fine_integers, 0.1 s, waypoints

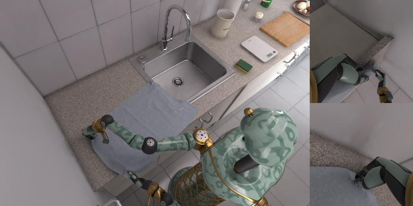R 457 -531 923, 4 -2 -100, 79 -61 4, 0, tips 12 31 105, 18 39 105, 4 38 105. L 398 -272 936, 24 -84 49, -14 47 87, 0, tips 13 -33 105, 18 -42 105, 4 -36 104. Camera 453 -81 1867, -35 -39 -85, -80 60 5
45703,-53082,92318,27961,13650,388,0,1229,3115,10459,1789,3936,10455,377,3756,10504,39823,-27189,93577,10532,1499,2579,0,1314,-3295,10470,1821,-4171,10537,365,-3570,10409

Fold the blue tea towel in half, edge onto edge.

45861,-53169,95524,27946,13644,406,0,1839,6785,8209,1389,1536,8955,468,2449,9652,39974,-27259,96915,10529,1509,2579,0,1812,-7016,8120,1409,-1605,8940,483,-2586,9701
